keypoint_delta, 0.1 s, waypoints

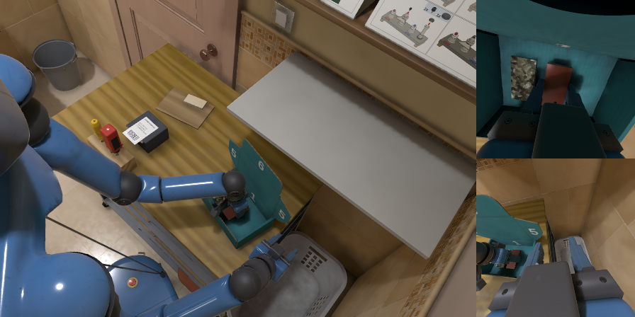R 199 1006 336, 56 57 60, 73 0 -68, 52. L 70 1212 538, 9 99 6, 56 0 -83, 44. Base. Camera 1241, 6 85 53, 100 -7 0

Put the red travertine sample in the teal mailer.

R499500500497499503504499497 L500506501504501491493501508 B500500499
